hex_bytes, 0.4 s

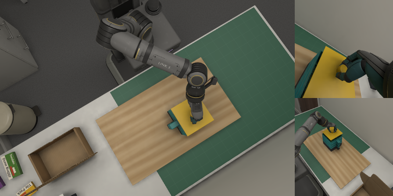R 185 849 54, -2 100 -8, 13 -8 -99, 15, tips 13 23 104, 17 51 105, 3 51 106. Base. Camera 1045, 0 99 14, 100 0 0

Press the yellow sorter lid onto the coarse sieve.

8057F48857C47FC7C9FE6800800800800800800800800800800800800
